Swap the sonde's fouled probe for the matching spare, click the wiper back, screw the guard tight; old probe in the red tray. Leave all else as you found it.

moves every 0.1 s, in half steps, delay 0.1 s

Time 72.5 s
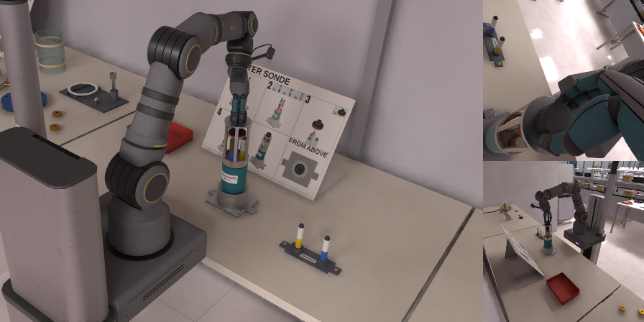C533 R507660549501599511492511401035t513516605i520563605m505563605e472604500

R502500498500494500500t504540481i498479494m499480492
R502500498502456500500t504542480i498477493m500478492
R502500498502414500500
R502500498502380500500t504541480
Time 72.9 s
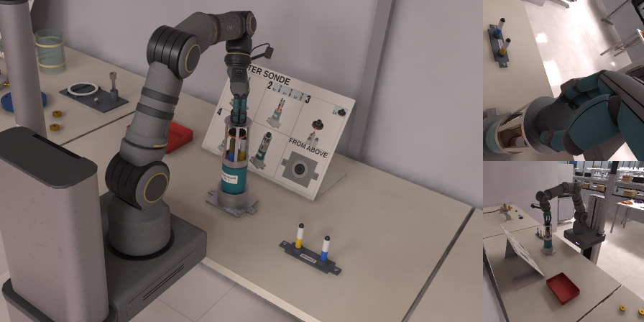C533 R507660549500599511504511401031t513518604i521562605m505562605e472604499

R502500498500366500500t503537483i497481494m499481493
R502500500500362500500t503532488i497485496m499484495
R502500500500360500500t502528491i497487497m499487496
R502500500500360500500t502525493i498489498m499488497
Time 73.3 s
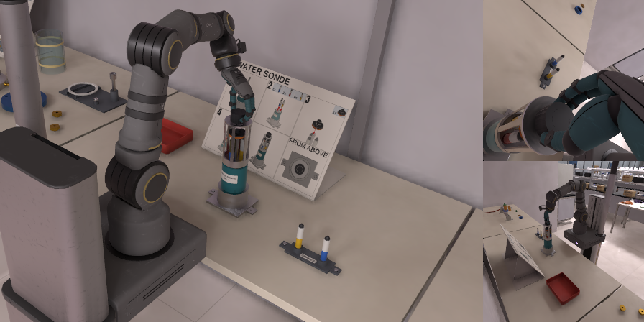C533 R507660549491599507578512438032t513517605i520561605m506562605e462598487

R502500500500360500500t501523494i499489498m499489497
R500500500500362500500t500521494i499490498m500490497
R500500500500362500500t500523493i499489497m500490497
R500500500500360500500t501529491i498486497m500487496
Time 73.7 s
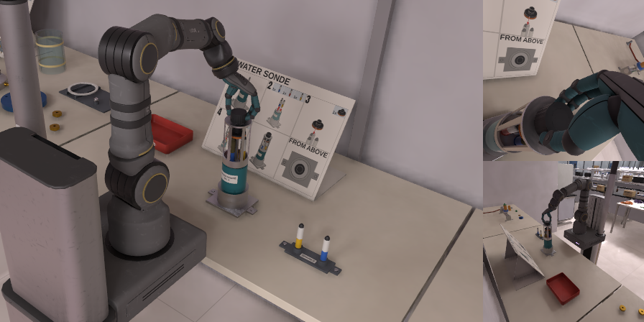C533 R507660549488599498598512513032t514517604i521562605m505562605e453597474

R500500500502360500500t502537484i497481494m499482493
R500500500502362500500t503540481i497478493m499479492
R500500500502362500500t503541481
R500500498502362500500t503541480i498477493m500478491
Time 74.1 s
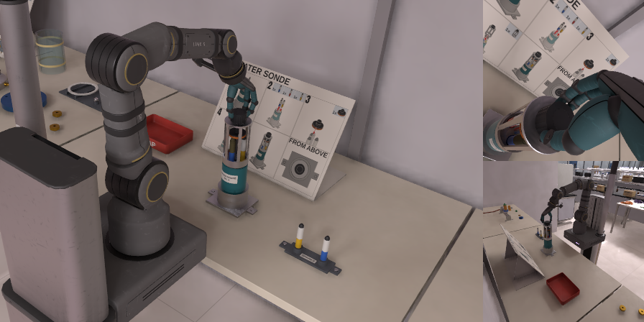C533 R506660549492599491567512573031t514518604i520562605m504563605e451598468

R502500498502362502500t502539481i498478493
R502500498500360502500t501535485i498480495m500481494
R500500498500360502500t501531488i498483496m500484495
R500500498500360502500t501528490i498485496m500485495
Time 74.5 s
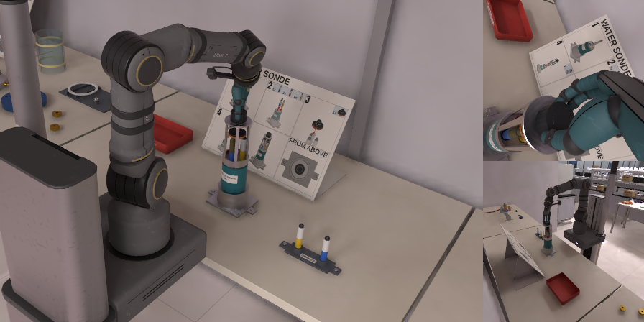C533 R506660549503599488484512598031t513519604i521562605m505563605e460597473

R502500500500360502500t501525492i498486497m500486496
R502500500500360502500t501522493i498487497m500487496
R502500500500360502500t502521493i498488497
R502502498500360502500t502521494
